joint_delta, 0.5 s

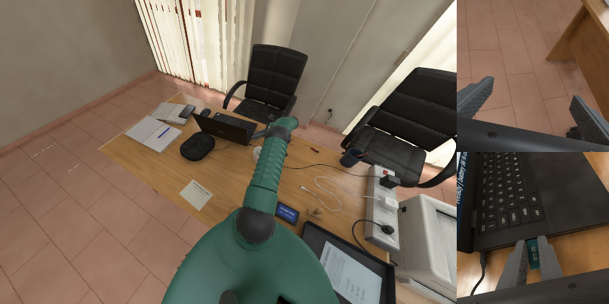R joints 76 75 -21 50 70 76 58, 293 -758 22, 70 9 -71, 13 -99 1, 17. L joints 73 28 -3 106 49 75 58, 333 499 193, 63 -42 -66, -42 -89 17, 110. Torso joints 543. Base. Head -58 53. Camera 71 -65 772, 32 -51 -80, -85 -53 0

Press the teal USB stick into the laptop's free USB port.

R502501499498499502501515 B500500500
